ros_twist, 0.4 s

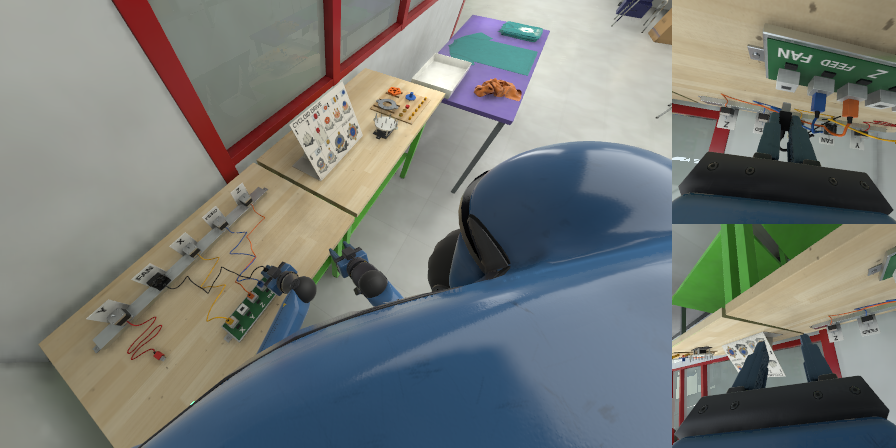R 371 -200 144, 82 0 -57, 0 100 0, 46. L 439 54 91, 71 38 -59, -48 88 0, 16. Base. Camera 89 -32 867, 45 -25 -86, -48 -88 0

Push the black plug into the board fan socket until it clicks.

right_twist: {linear: {x: 0.000, y: 0.000, z: 0.000}, angular: {x: 0.00, y: 0.00, z: 0.00}}
right_gripper: {position: 0.046}
left_twist: {linear: {x: -0.004, y: -0.002, z: -0.027}, angular: {x: 0.06, y: -0.10, z: 0.01}}
left_gripper: {position: 0.000}
cmd_vel: {linear: {x: 0.000, y: 0.000}, angular: {z: 0.000}}
